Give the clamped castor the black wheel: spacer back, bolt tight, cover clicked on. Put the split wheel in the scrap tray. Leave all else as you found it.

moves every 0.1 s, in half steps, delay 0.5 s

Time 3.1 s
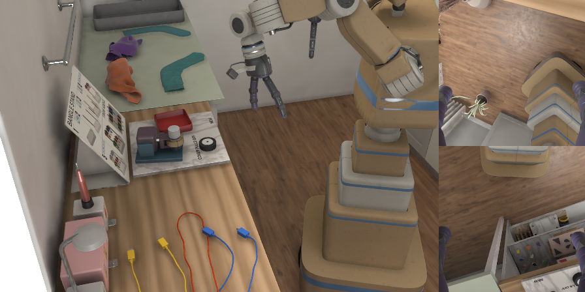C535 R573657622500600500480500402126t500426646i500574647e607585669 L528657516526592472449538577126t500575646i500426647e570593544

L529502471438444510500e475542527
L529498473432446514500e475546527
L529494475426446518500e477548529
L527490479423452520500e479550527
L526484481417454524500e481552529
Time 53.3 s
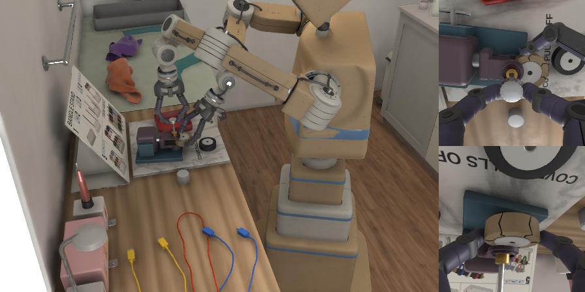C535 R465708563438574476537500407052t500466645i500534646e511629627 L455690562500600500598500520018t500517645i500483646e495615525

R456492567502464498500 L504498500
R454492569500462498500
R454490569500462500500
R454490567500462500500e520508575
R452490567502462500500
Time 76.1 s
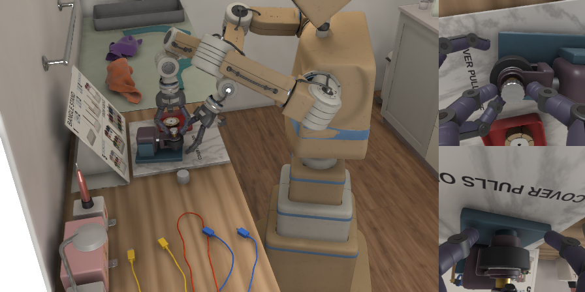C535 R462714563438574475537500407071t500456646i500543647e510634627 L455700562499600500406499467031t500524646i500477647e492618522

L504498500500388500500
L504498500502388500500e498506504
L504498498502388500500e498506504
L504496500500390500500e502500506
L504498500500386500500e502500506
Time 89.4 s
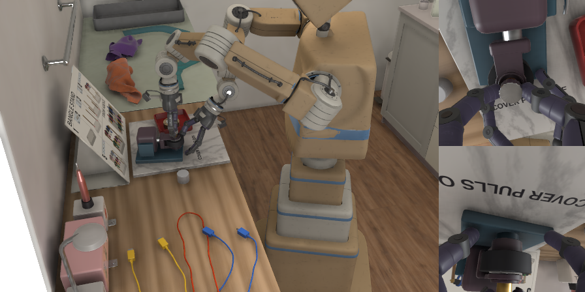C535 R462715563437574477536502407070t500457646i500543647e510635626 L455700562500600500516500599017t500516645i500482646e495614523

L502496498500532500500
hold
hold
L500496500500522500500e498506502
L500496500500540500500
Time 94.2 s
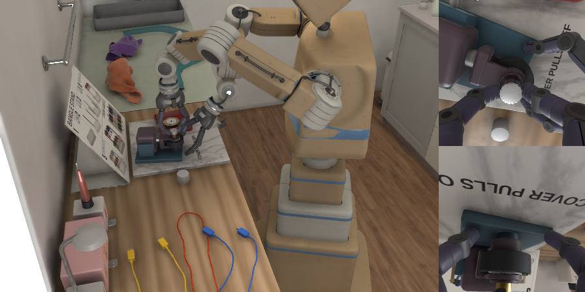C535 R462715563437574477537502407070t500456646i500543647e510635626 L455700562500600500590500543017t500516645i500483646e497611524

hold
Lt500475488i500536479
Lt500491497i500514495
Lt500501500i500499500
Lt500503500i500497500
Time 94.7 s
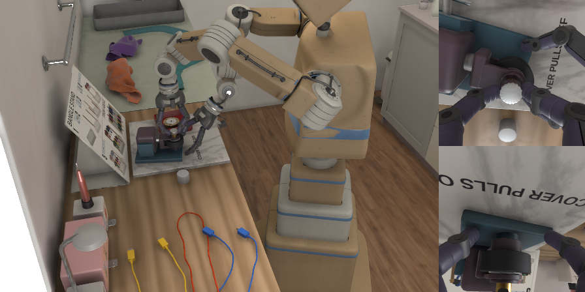C535 R462715563437574476537502407070t500456646i500543647e510635626 L455700562500600500594500533017t500516645i500483646e497610524

Lt500503499i500496500
hold
Li500499500
Lt500502500i500499500
L504496500t500508501i500493500
L504484500t500512501i500489500
L504472498
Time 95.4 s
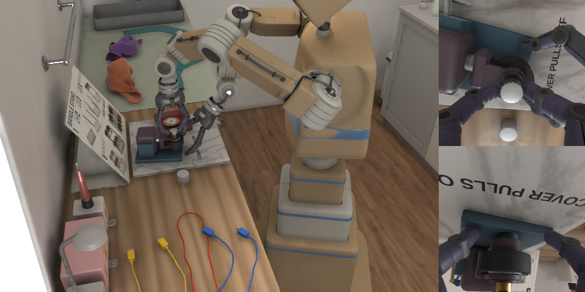C535 R462715563437574476537502407070t500456646i500543647e510635626 L455700562500600500595500532025t500521645i500479646e497610524

Rt500499501 L506462484
L511458464500498500500
L520472433
L526490413500496500500
L527498401500496500500
L525504405500496500500e502490412
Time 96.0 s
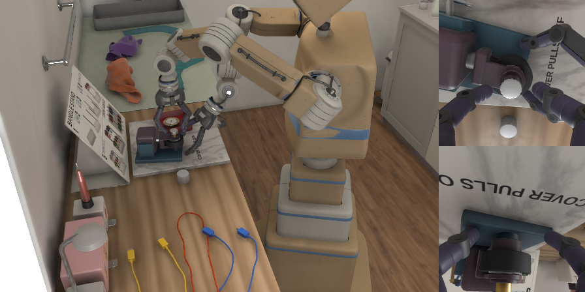C535 R462715563437574476537502407070t500456646i500543647e510635626 L455696561500600500595500532047t500532646i500469646e498607523

L524526411498496498500e492512416
L522550427498496498500e482532430
L515566456e471548453
L508570482e467554479
L504558496
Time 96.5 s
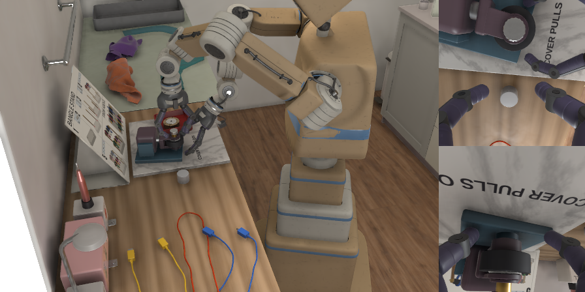C535 R462715563437574477537502407071t500456646i500543647e510635626 L460692541499600501594500535049t500533646i500467646e500599501

L502536502
L502516502
Rt500499500
Rt500500499
Rt500500499
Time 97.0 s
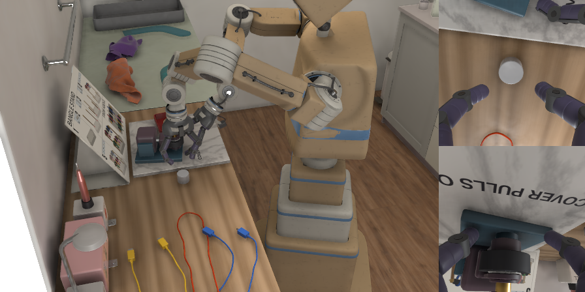C535 R462715563437574477536502407071t500456646i500543647e510635626 L463707528500600500593500537049t500533646i500467646e494610490

Rt500500501
Rt500500501
L502498502
hold
hold
L502498502
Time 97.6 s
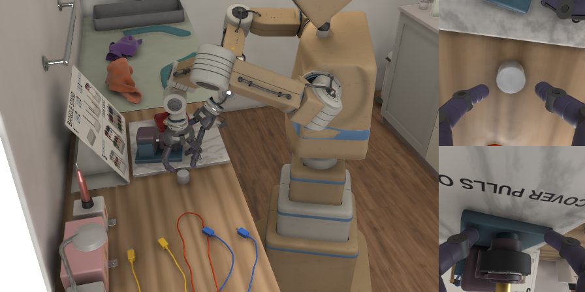C535 R462715563437574477537502407071t500456646i500543647e510635626 L463711528500600500593500537049t500533646i500467646e493611490

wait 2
L502508502
L502518500
L500526500
L500528500
L502526502
Rt500500501 L502522502
L502512502
hold
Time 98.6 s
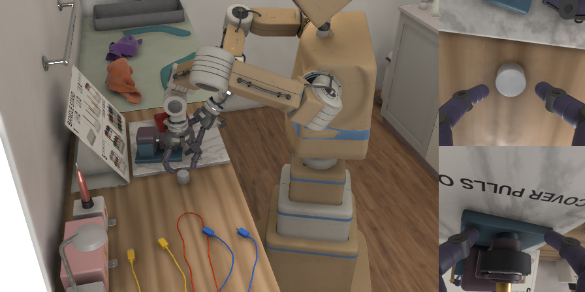C535 R462715563437574477537502407070t500456646i500543647e510635626 L463714528500600500593500537049t500533646i500467646e492614491

hold
hold
Lt500488500i500511500
hold
Lt500489500i500511500
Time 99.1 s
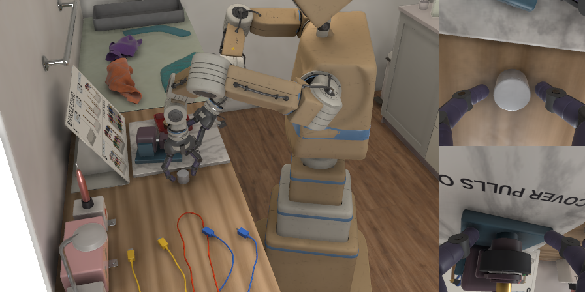C535 R462715563437574477536502407070t500456646i500543647e510635626 L463720528500600500593500537049t500533646i500467646e490617492

Lt500495498i500509498
Lt500482492i500529488
Lt500469484i500544475
L502490500t500467482i500547471
L502476500t500466482i500548471
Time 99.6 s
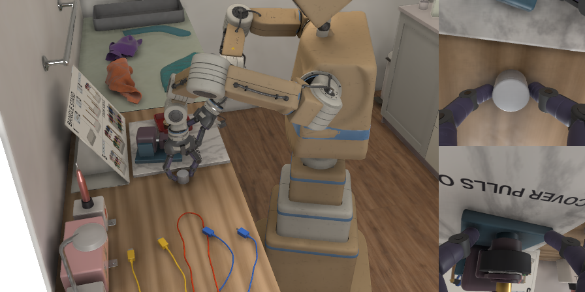C535 R462715563437574477536502407070t500456646i500543647e510635626 L463720528500600500593500537034t500524646i500474647e490617492

Rt500500499 L502450502t500467483
L502424502
L502404504
Rt500500501 L500396508
L495402528
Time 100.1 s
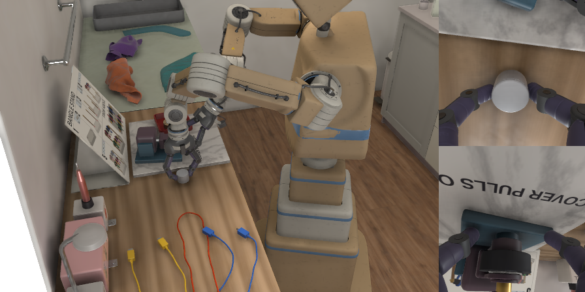C535 R462715563437574477536502407070t500456646i500543647e510635626 L463718528500600500593500537030t500522645i500476646e491616491

L488422558
L482450587
L477476603
L477494605
L479498597
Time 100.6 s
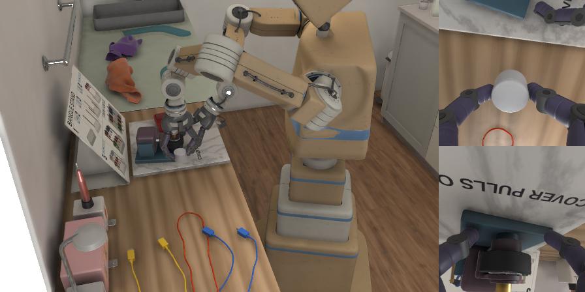C535 R462715563437574477537502407071t500456646i500543647e510635626 L462695530500600501593500537030t500522645i500476646e498603491

L484504578
Rt500500501 L489514550
L495524526
L498532510
L500532502
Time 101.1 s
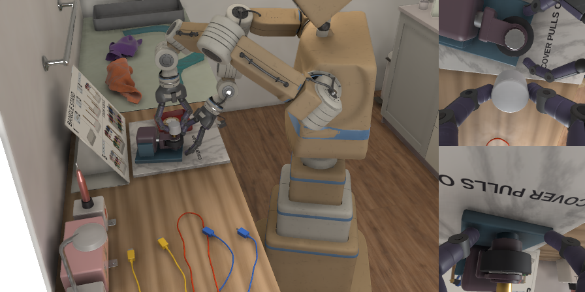C535 R462715563437574477537502407070t500456646i500543647e510635626 L457688555501600500593499537030t500522645i500476646e498605517

L502530500
Rt500499500 L502520500
hold
hold
hold
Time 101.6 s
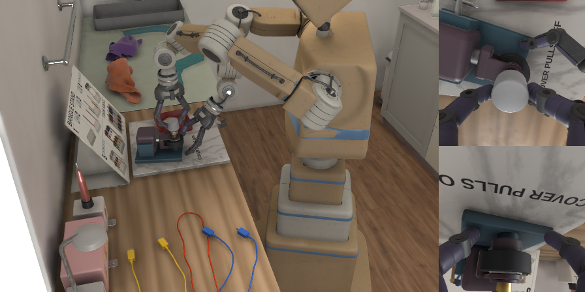C535 R462715563437574477537502407070t500457646i500543647e510635626 L455695562500600500593500537030t500522645i500476646e497611524

hold
hold
L502498498
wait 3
L504504500
L506508498
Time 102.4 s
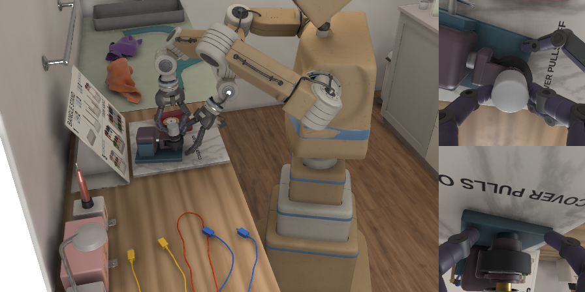C535 R462715563437574477537502407070t500456646i500543647e510635626 L455698562500600500593500537030t500522645i500476646e496612524

L506508498
L504508500
L504510500
L504512500
L504518500
L504524500
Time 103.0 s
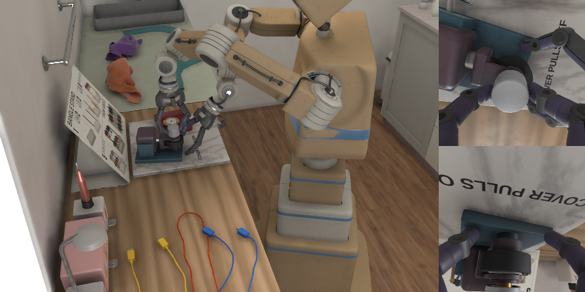C535 R462715563437574476537502407070t500456646i500543647e510635626 L455699562500600500593500537030t500522645i500476646e495613523

L504528500
L504532500
hold
hold
Li500547474
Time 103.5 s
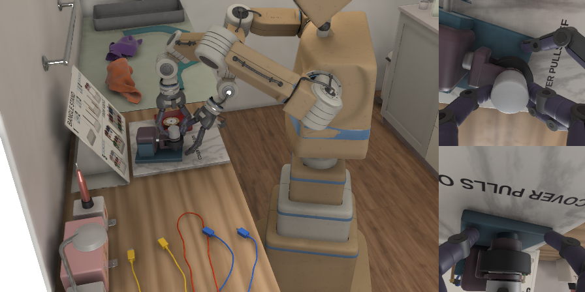C535 R462715563437574476537502407071t500456646i500543647e510635626 L455701562499600500593500537030t500521644i500475645e495614523

hold
hold
Rt500500501 L504518498
L504508498
L504500500
L504494500
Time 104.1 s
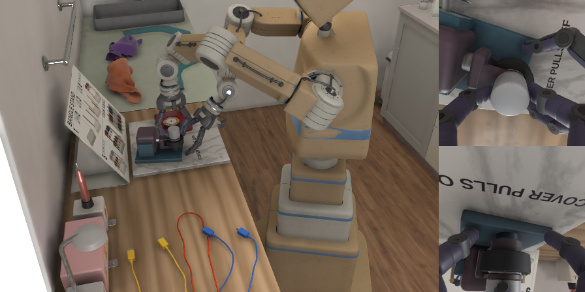C535 R462715563437574476537502407071t500456646i500543647e510635627 L455702562499600501593501537029t500521644i500476644e494614523

L504494500
Rt500499500
hold
hold
Lt500482493i500527490
Lt500501500i500501500
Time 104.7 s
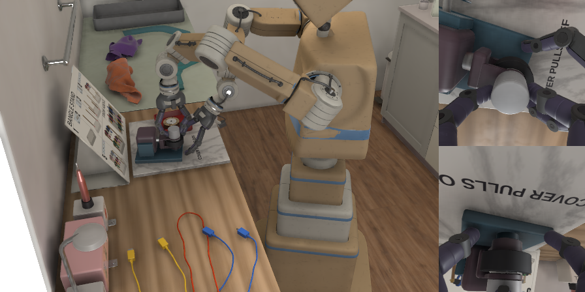C535 R462715563437574477536502407070t500457646i500543647e510635626 L455701562500600500593500537030t500522644i500476645e495614523

L504496500t500502500i500498500
Lt500504500i500497500
Lt500504500i500497500
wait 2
Lt500503500
R504500500 L502492500t500508501i500494501
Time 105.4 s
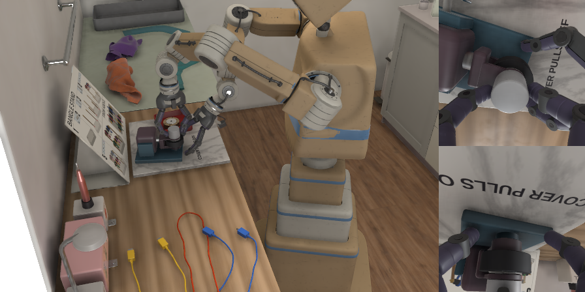C535 R462715563437574477537502407070t500456646i500543647e510635626 L455701562500600500593500537036t500525645i500472645e495613523

R504490500 L502482500t500509501i500493501
R512470504 L502466500
R526446509 L504448500
R540438515 L506438500i500498500
R549440519e508454518 L504434500
R547450519e510456514 L504442500
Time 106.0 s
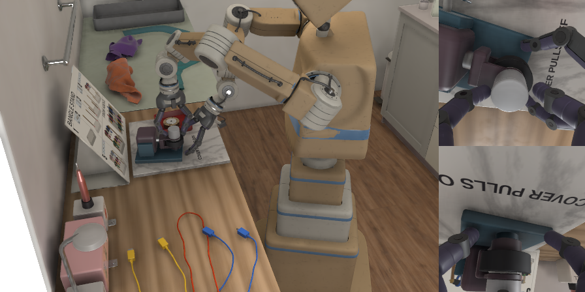C535 R462715563437574476537501407071t500456646i500543647e510635627 L455699562500600500593500537051t500534646i500467646e495612523

R536466515 L504458500
R522480509 L502476500
L502488500
hold
hold
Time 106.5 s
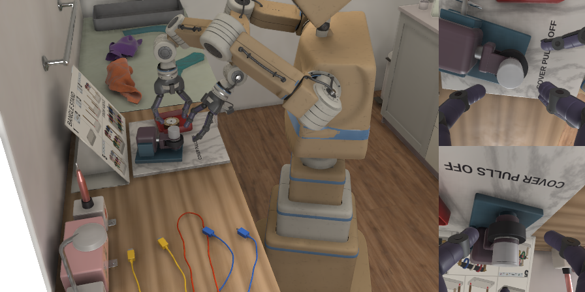C535 R471701566437574475537500407071t500456646i500543647e512624631 L455685562500600500593500537057t500537646i500463646e500605524

hold
hold
hold
R504498500 L504500500
hold
hold
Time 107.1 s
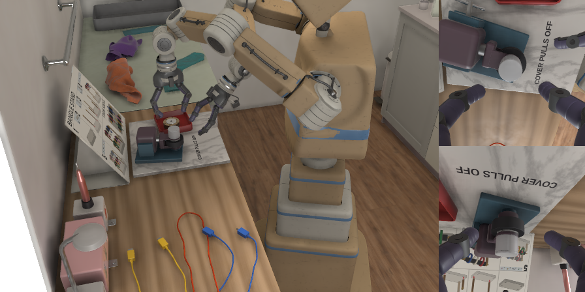C535 R474699568438574475537500407071t500456646i500543647e513622631 L455682562500600500593500537057t500537646i500463646e502604525

hold
hold
hold
hold
hold
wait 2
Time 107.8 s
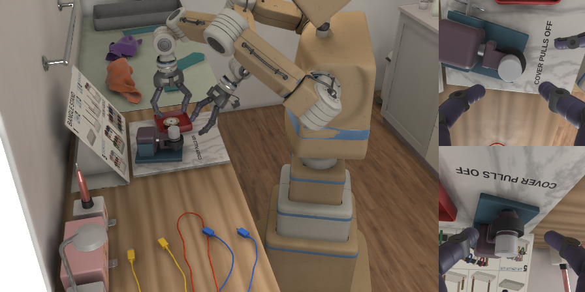C535 R474699567438574475537500407071t500456646i500543647e513622631 L455682562500600500593500537057t500537646i500463646e502604525

hold
hold
hold
hold
hold
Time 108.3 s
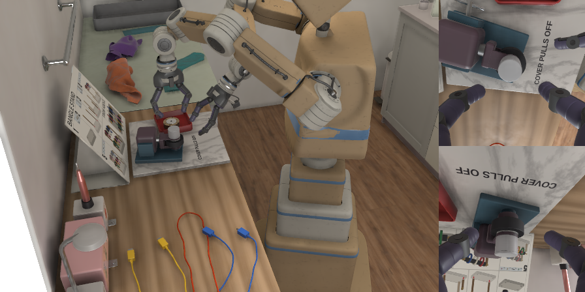C535 R474699567438574475537500407071t500456646i500543647e513622631 L455682562500600500593500537057t500537646i500463646e501604525

done
